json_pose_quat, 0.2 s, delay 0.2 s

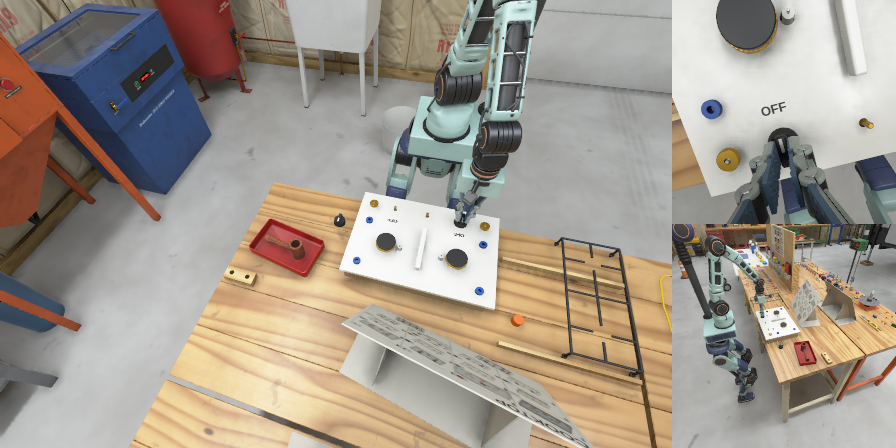R 341 91 958, -1 0 -100, -1 -100 0, 11. Base. Camera 940 -48 1717, -52 -22 -82, -29 95 -6
{"arm": {"position": [0.341, 0.091, 0.958], "rotation": [0.001, 1.000, -0.004, -0.003], "gripper": 0.011}, "base": [0.000, 0.000, 0.000]}

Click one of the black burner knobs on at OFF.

{"arm": {"position": [0.342, 0.092, 0.959], "rotation": [0.000, 1.000, -0.004, -0.004], "gripper": 0.030}}
